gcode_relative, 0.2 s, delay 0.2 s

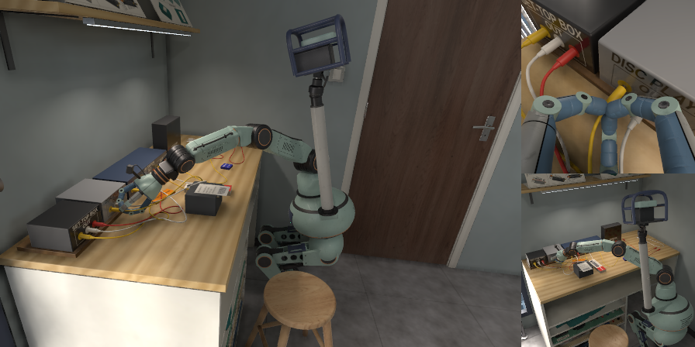R 634 599 43, 66 46 -60, 29 -89 -36, 0, tips 0 -9 133, 5 3 130, -8 6 134. Base. Camera 155 1435 569, 4 -92 -39, -99 -7 7

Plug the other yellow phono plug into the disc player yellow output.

G91 G1 X-3.3 Y0.0 Z0.3 A0.0 B-0.3 C0.1 S3.3
